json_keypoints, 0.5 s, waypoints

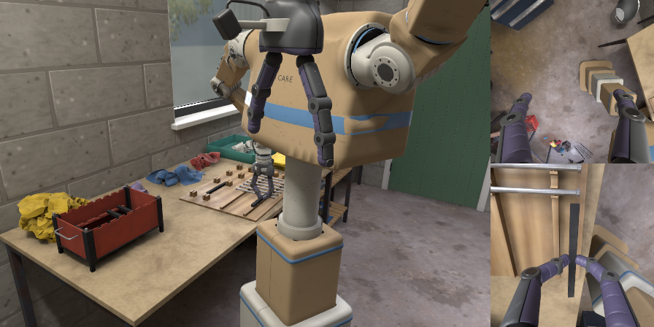R -120 -400 71, 0 0 -100, -51 86 0, 4, tips 0 -10 145, 0 11 146. L 320 360 559, 0 0 -100, 0 -100 0, 126, tips 0 75 146, 0 -74 147. Base. Camera 559 699 672, -45 -83 -34, -88 48 1
{"right": {"points": [-120.7, -400.1, 191.4, -114.0, -410.7, 71.5, -126.5, -389.8, 71.4], "thumb": [0.0, -10.3, 144.9], "index": [0.0, 10.7, 146.2]}, "left": {"points": [320.4, 360.1, 679.5, 320.2, 287.2, 559.4, 320.2, 433.3, 559.6], "thumb": [0.0, 74.5, 146.0], "index": [0.0, -74.0, 146.6]}, "base": [0.0, 0.0, 0.000]}

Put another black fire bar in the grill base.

{"right": {"points": [-123.6, -396.9, 192.5, -117.7, -406.0, 72.6, -128.0, -388.9, 72.5], "thumb": [0.0, 25.9, 118.4], "index": [0.0, -39.0, 101.4]}, "left": {"points": [316.1, 364.7, 679.3, 316.1, 291.4, 559.5, 316.1, 437.5, 559.2]}, "base": [17.7, -25.0, 0.071]}
